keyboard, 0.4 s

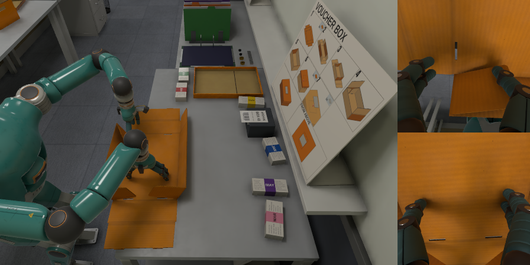R -205 853 597, 1 99 12, 100 -1 1, 126, tips 0 -73 145, 12 71 147, -12 72 146. L -291 824 813, 0 100 0, 2 0 -100, 96, tips 0 57 145, 12 -56 146, -12 -56 146. Base. Camera 871, -1 72 70, 100 1 0

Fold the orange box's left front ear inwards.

R> x14 thumb 0 1 1 L> a7 f4 s4
